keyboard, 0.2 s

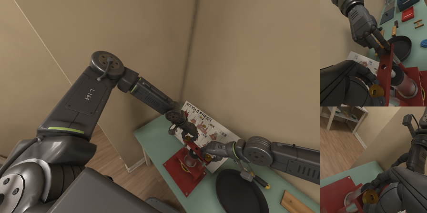R 223 514 187, 0 100 0, -85 0 53, 22, tips 12 23 104, 21 57 106, 5 58 105, -8 34 50, -18 34 44. L 146 515 283, -1 100 0, -98 -1 21, 22, tips 15 -22 104, 20 -55 105, 5 -57 105, -8 -33 49, -18 -34 44. Base. Camera 802, 0 70 71, 100 0 0

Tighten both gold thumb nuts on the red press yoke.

R> a1 f1 w1 e9 x15 L> a1 w1 e9 x15 ring 0 -1 -1
